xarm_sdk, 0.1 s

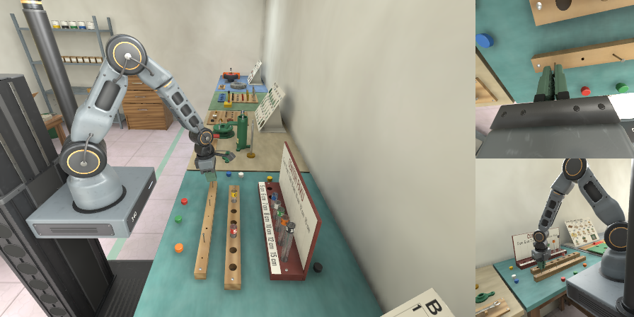R 417 162 863, 17 0 -98, -1 -100 0, 6. Base. Camera 496 -596 1388, 3 87 -50, 100 -2 2
arm.set_servo_cartesian([417.2, 162.4, 862.6, 180.0, -10.0, -0.6])
arm.set_gripper_position(50)
base.move(0.0, 0.0, 0.0)

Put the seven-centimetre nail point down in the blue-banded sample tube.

arm.set_servo_cartesian([417.2, 162.5, 868.5, 180.0, -10.0, -0.6])
arm.set_gripper_position(4)
